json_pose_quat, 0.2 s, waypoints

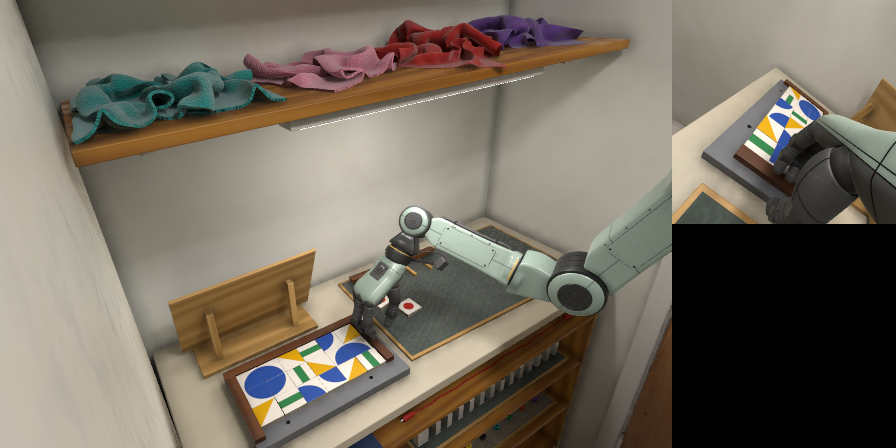R 515 372 62, 0 1 -100, -6 100 1, 30, tips 19 32 148, 31 81 150, 8 81 150, -13 48 80. Camera -152 783 769, 79 -38 -48, -46 -89 -6
{"arm": {"position": [0.515, 0.372, 0.062], "rotation": [0.002, 0.032, -0.999, -0.003], "gripper": 0.030, "thumb": [0.019, 0.032, 0.148], "index": [0.031, 0.081, 0.150], "middle": [0.008, 0.081, 0.150], "ring": [-0.013, 0.048, 0.080]}}

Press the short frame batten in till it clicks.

{"arm": {"rotation": [0.002, 0.031, -1.000, -0.002], "thumb": [0.020, 0.032, 0.148], "ring": [-0.014, 0.048, 0.080]}}
